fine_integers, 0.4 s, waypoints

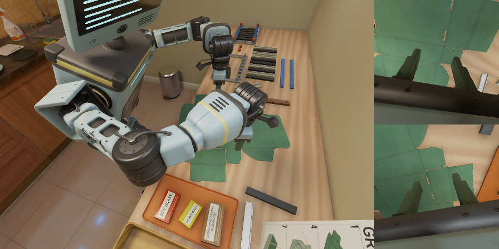R 578 -189 155, 0 9 -100, 9 -99 -9, 56. L 491 69 165, 0 -4 -100, -5 100 -4, 56. Base. Camera 503 -587 677, -17 64 -75, 98 18 -7
57775,-18850,15452,-30470,-1436,-2,5612,49132,6924,16500,752,-31344,557,5624,0,0,0

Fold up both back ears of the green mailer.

57937,-18624,11270,-30473,-1443,17,5612,53197,13384,11247,1264,-31318,978,5624,10,12,1
